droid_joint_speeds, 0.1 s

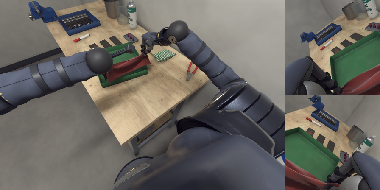R joints 9 56 7 124 47 -73 31, 516 -367 147, 26 8 -96, 96 -7 26, 0, tips 17 42 125, 23 52 126, 5 50 125, -13 47 122, -28 49 109. L joints 89 -1 -93 94 -144 81 -86, 537 -169 148, 24 -15 -96, -95 14 -27, 0, tips 15 -39 125, 22 -50 126, 3 -46 124, -12 -47 122, -28 -88 110. Torso joints 729. Camera 107 -44 529, 45 -34 -82, -61 -80 0

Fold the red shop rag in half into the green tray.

[0.64, -0.25, -0.56, -0.53, -0.42, 0.16, 0.01, 1.00, 0.000, 0.000, 0.000, 0.000, 0.000, 0.000, 0.000, 0.000, 0.000, 0.000, 0.000, 0.000, 0.000, 0.000, 0.000, 0.00, -0.07, -0.06, -0.72, -0.01, -0.70, -0.46, 1.00, 0.000, 0.000, 0.000, 0.000, 0.000, 0.000, 0.000, 0.000, 0.000, 0.000, 0.000, 0.000, 0.000, 0.000, 0.000, 0.000]
